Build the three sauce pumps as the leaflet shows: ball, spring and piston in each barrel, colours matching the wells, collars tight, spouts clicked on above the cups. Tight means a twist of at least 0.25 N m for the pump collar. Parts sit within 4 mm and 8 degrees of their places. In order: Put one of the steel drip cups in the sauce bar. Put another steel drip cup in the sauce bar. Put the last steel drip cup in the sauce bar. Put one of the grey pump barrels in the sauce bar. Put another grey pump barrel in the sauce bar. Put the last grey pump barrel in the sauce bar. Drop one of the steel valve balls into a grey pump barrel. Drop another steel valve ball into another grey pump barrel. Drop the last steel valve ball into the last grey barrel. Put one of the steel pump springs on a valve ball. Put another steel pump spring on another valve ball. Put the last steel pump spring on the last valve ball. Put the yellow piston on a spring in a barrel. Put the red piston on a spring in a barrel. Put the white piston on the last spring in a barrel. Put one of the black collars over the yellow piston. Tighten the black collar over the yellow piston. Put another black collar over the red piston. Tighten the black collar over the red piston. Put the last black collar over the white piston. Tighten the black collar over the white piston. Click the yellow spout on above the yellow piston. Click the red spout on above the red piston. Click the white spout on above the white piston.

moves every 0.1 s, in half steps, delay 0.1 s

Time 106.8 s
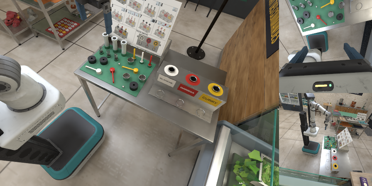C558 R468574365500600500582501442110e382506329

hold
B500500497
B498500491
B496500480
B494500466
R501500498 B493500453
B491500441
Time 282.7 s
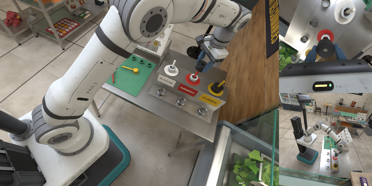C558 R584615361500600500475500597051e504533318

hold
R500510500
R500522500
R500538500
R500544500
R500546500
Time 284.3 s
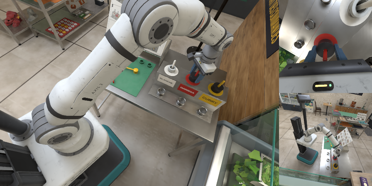C558 R584635361500600499476501597051e509539320

hold
hold
hold
R499502502502522501500
R499502502502550501500
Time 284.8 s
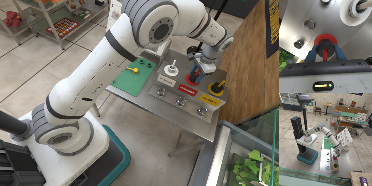C558 R584635361500600499480501598051e509539320

R499502502502582501500
R499502502503604499500
R499502502503616499500
R499502502503620499500
R499502502503620499500
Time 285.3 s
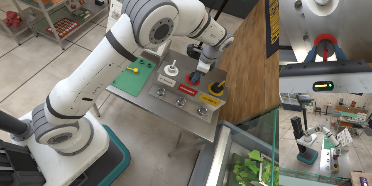C558 R584635361500600499561501579051e509539320

R499502502503620499500
R497502501503620497500
R497502501502622496500
R497502501501622498500
R497500501501620498500
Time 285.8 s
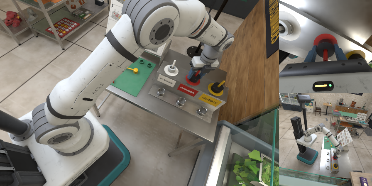C558 R584635361499600500599501487051e509539320

R497500501501620498500
R497500501501620498500
R497500501501620498500
R497500501501620498500
R497500501501620498500
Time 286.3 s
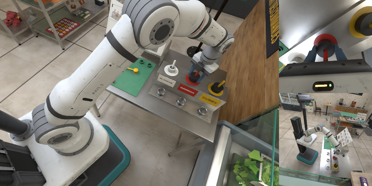C558 R584635361500600501540501408051e509539320

R497500501500620500500
R497500501500620500500
R497500501500622500500
R497500503500622500500
R497500503500620500500
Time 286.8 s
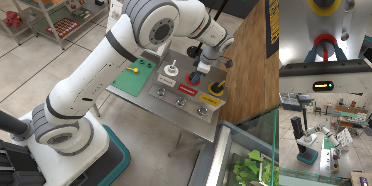C558 R584635361500600500441500419051e509539320

R497500503500620500500
R497500503500620500500
R497500503500620500500
R497500503500620500500
R497500503501620498500
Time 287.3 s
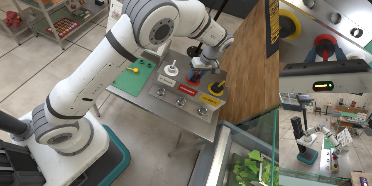C558 R584635361500600500400500509051e509539320

R497500503501616498500
R498500504501598498500
R498500504501572498500
R498500504501540498500
R499500502500516500500
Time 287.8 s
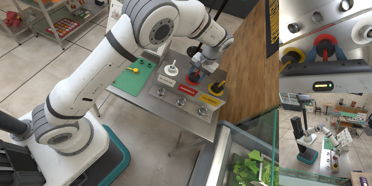C558 R584636361500600500431500573051e509539320

hold
hold
R499500502500500500510
hold
hold
hold
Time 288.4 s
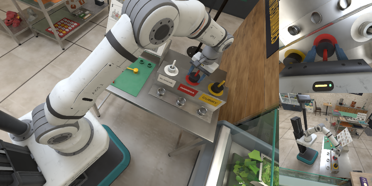C558 R584636361500600500432500574061e509539320

R498500499500496500500
R498500499500478500500
R500500500500452500500
R500498500500420500500
R500498500500396500500
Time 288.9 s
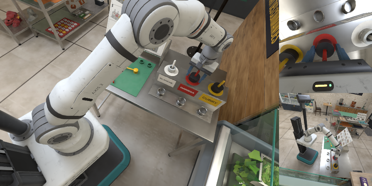C558 R584636361500600500413500550061e509539320

R500500500500384500500
R500500500500382500500
R500500500500382500500
R500498500500380500500
R500500500500380500500
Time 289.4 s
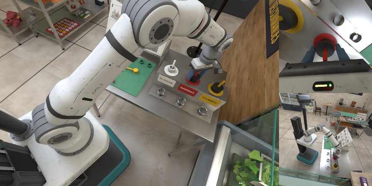C558 R584636361500600500412500452061e509539320

R500500500500380500500
R498500499499382502500
R498498499499382502500
R500500500500382500500
R500500500500380500500
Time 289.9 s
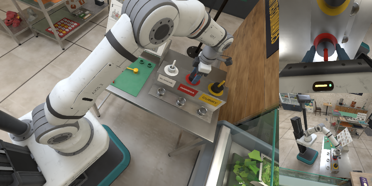C558 R584636361500600500496500400061e509539320

R500500500498380499500
R500500500498380499500
R500500500500380500500
R501498498500382500500
R501498498500382500500
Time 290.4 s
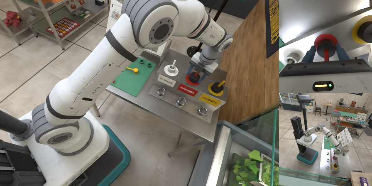C558 R584636361500600500584500446061e509539320

R500500500500380500500
R500500500500380500500
R500500500500384500500
R498498499498404499500
R498500499498430499460
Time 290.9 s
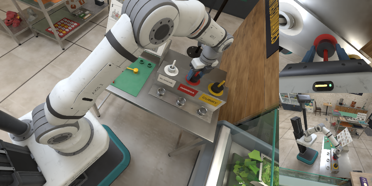C558 R584636361500600500592500540061e509539320

R500500500500462500460
R500500500500484500460
R500498500500498500460
R498498499500504500490
R498498499500524500490
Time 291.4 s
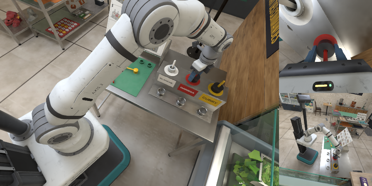C558 R584636361500600500584500555051e509539320

R498498499500548500490
R498498499500580500500
R498500499500606500500
R498500499500618500500
R498500499500620500500
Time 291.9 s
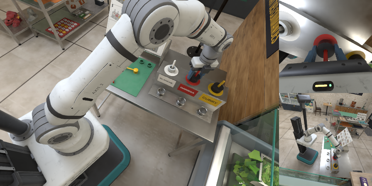C558 R584636361500600500599500488051e509539320

R496498498500622500500
R496498498500622500500
R496498498501622498500
R496498500501620498500
R496498500501620498500
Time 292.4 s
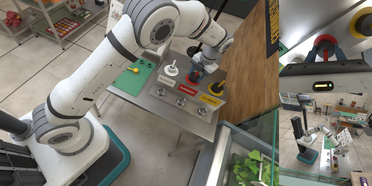C558 R584636361500600500541500409051e509539320

R496498500500622500500
R495498502500622500500
R495498502500622500500
R495498502500620500500
R495498502500620500500
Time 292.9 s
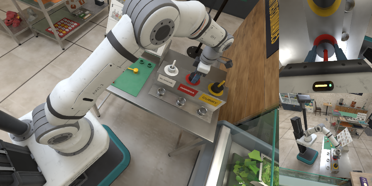C558 R584636361500600500442500418051e509539320

R494498504501620498500
R496498505501622498500
R496498505503622499500
R496498505503622499500
R498498506501620498500
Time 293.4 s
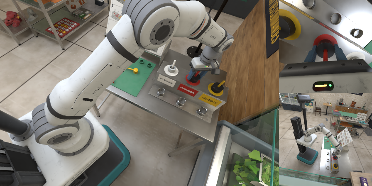C558 R584636360499600500400499508051e509539320

R498498506501616498500
R498498504501598498500
R498498504501574498500
R500498504501542498500
hold
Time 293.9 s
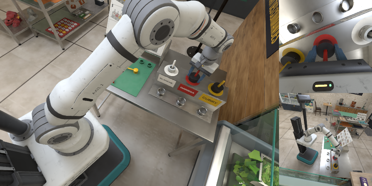C558 R584636360499600500432499573051e509539320

hold
hold
R500500500500500500500
hold
hold
hold
R500500500500500500510
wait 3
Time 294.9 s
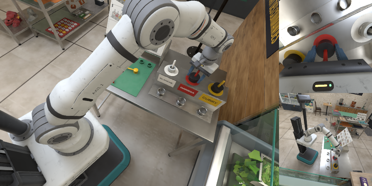C558 R584636361499600500432499574061e509539320

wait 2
R500498500501492498500
R499498502501472498500
R498498504501442498500
R499500502500412500500
R500500500500392500500
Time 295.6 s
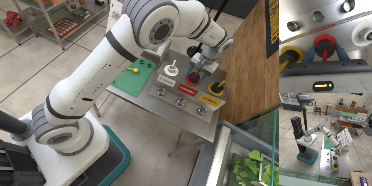C558 R584636361500600500415500553061e509539320

R501498498500382500500
R500498500500380500500
R500498500500380500500
R500500500500382500500
R500500500500382500500
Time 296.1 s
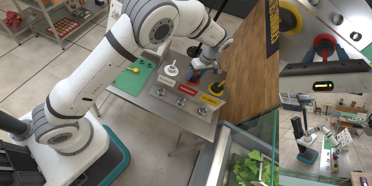C558 R584636361500600500410500456061e509539320

R500500500500382500500
R500500500498380499500
R500500500498380499500
R500500500500380500500
R500498500499382502500
